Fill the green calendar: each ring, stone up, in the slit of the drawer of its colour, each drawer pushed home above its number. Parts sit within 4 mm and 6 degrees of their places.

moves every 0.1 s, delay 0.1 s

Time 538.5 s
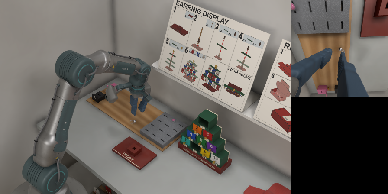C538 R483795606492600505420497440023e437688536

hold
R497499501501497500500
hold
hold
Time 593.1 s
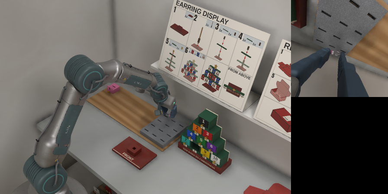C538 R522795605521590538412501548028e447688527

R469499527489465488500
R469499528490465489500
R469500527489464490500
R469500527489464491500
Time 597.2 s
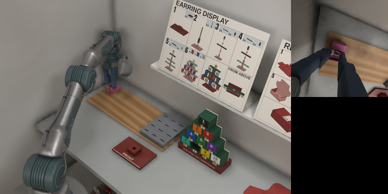C538 R457804666500599483575489435028e432735585

R500504499
R500503498
hold
R500500498
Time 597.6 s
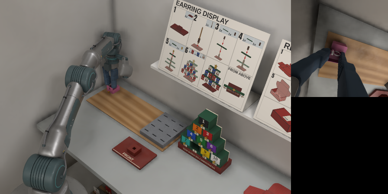C538 R457806666500599484575489435028e432735585

hold
hold
R500500498500500500510
R500500498500500500504
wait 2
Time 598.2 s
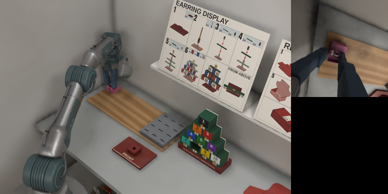C538 R457806666500599484575489435038e432735585

hold
hold
R500496498504501501500
R502492497510503503500
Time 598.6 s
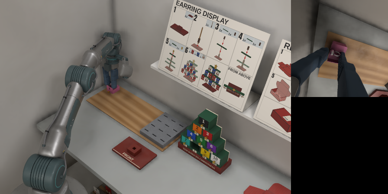C538 R457806666500599485575490434032e432733584

R503487497513504502500
R503484501511502499500
R498488508507500497500
R492495512503500497500
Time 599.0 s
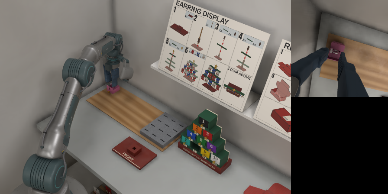C538 R458802666499600499573500431032e432722577

R492501508
R497505501
R503506495
R504506494
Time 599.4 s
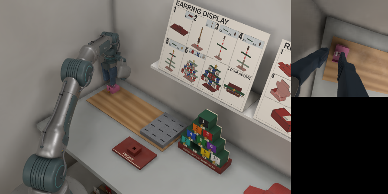C538 R456803669501600500572500431032e430722578

R503506496
R503506496
R502501496
R501492497
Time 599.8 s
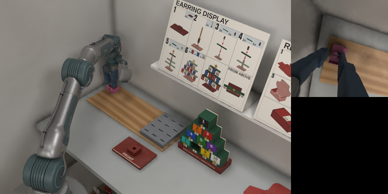C538 R457806667500600500572500431032e431722578

R496487502
R490490508
R489499509
R496504503
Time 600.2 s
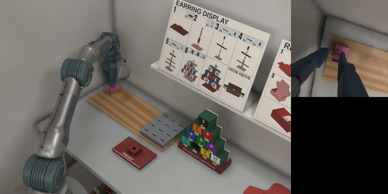C538 R455802670501600500573500431032e430722578

R503506496
R506507492
R505507493
hold
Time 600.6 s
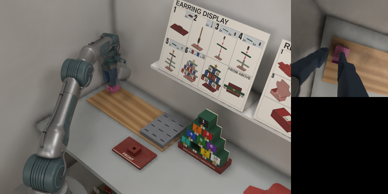C538 R456804669501600501572500431032e430723579

hold
R501498497499500500518
R502492496
R508491490
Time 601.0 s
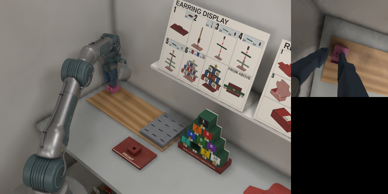C538 R456804669501600500573499431033e430723578

R514492486
R514497487
R508501493
hold
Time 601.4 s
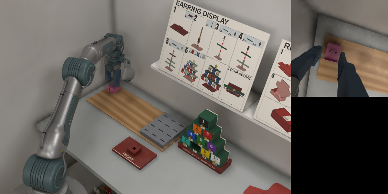C538 R461803664501600500573499431050e433719575

hold
R500498498
hold
hold
hold
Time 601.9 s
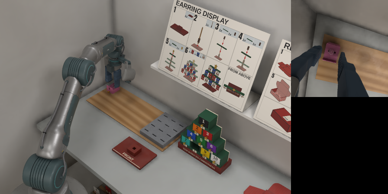C538 R461803664501600500573499431050e433719575

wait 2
R499504499501499501500
R499510499
R499515499
R500516498
R500514498
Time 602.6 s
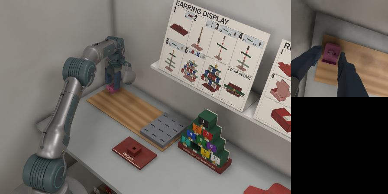C538 R461807665500600500573500432050e433720576

R501509497
R507504491
R515500482
R523498473
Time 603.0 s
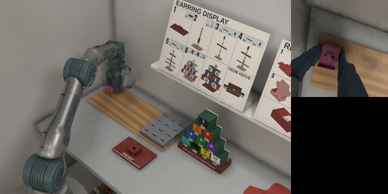C538 R462812664500600500573500432050e434721576

R526498470
R526498471
R522498475
R516498481
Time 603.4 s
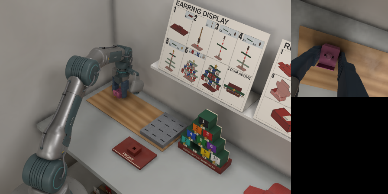C538 R472811653500600501573501432050e438714569

R510498487
R504497494
R500495498
R499494500
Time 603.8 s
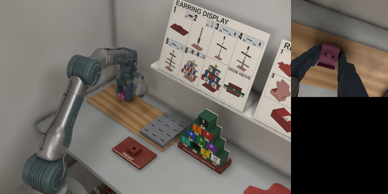C538 R477811648500600501573501432050e440712566

hold
hold
hold
R500485499
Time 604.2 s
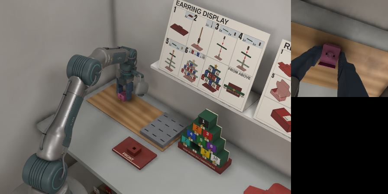C538 R477810648500600500573500432050e440712566

R500472499500502500500
R498467499499513502500
R495476499497525503500
R494486500497534504500
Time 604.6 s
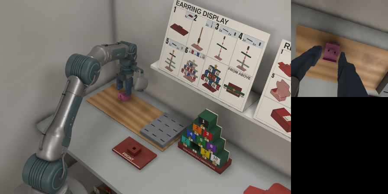C538 R476802648499600500569501427050e439709565

R493493500497537505500
R493497500498539506500
R493498501498539506500
R492498501500539506500
